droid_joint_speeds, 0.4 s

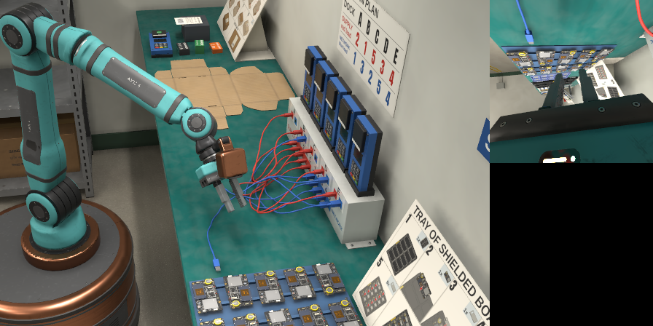R joints 38 -3 113 -42 32 58, 564 -489 136, 30 -68 -66, 92 40 1, 27. Base. Camera 305 -1656 1098, 19 80 -57, 98 -21 3

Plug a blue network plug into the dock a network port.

[0.10, 0.12, 0.11, -0.46, 0.18, 0.82, 0.76, 0.000, 0.000, 0.000]
